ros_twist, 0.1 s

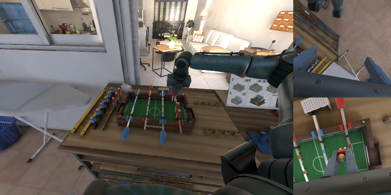R 507 -367 130, 22 -11 -97, -48 -88 -1, 16. L 266 231 394, 0 0 -100, 0 100 0, 110. Base. Head -22 38. Camera 109 -33 483, 73 -30 -61, -37 -93 0

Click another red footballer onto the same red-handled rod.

right_twist: {linear: {x: -0.014, y: -0.049, z: -0.004}, angular: {x: 0.00, y: 0.00, z: 0.00}}
right_gripper: {position: 0.000}
left_twist: {linear: {x: 0.000, y: 0.000, z: 0.000}, angular: {x: 0.00, y: 0.00, z: 0.00}}
left_gripper: {position: 0.110}
cmd_vel: {linear: {x: 0.000, y: 0.000}, angular: {z: 0.00}}
head: {pan: 0.00, tilt: 0.00}
